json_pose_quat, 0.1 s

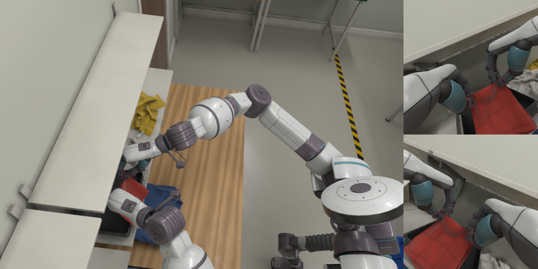R 951 -38 1228, 42 26 -87, 86 18 47, 0, tips 23 51 152, 31 70 155, 6 69 154. L 951 71 1228, 41 -26 -87, -87 19 -46, 0, tips 21 -53 151, 29 -72 154, 6 -70 153. Base. Camera 696 450 2194, 0 -59 -81, -99 -9 7
{"right": {"position": [0.951, -0.038, 1.228], "rotation": [0.090, 0.595, 0.763, 0.238], "gripper": 0.000, "thumb": [0.023, 0.051, 0.152], "index": [0.031, 0.070, 0.155], "middle": [0.006, 0.069, 0.154]}, "left": {"position": [0.951, 0.071, 1.228], "rotation": [0.085, -0.591, 0.767, -0.236], "gripper": 0.000, "thumb": [0.021, -0.053, 0.151], "index": [0.029, -0.072, 0.154], "middle": [0.006, -0.070, 0.153]}, "base": [0.000, 0.000, 0.000]}

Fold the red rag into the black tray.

{"right": {"position": [0.973, -0.040, 1.218], "rotation": [0.091, 0.594, 0.762, 0.239], "thumb": [0.024, 0.071, 0.144], "index": [0.029, 0.055, 0.148], "middle": [0.007, 0.062, 0.151]}, "left": {"position": [0.973, 0.071, 1.218], "rotation": [0.086, -0.591, 0.766, -0.237], "thumb": [0.024, -0.068, 0.145], "index": [0.029, -0.056, 0.148], "middle": [0.007, -0.066, 0.151]}}
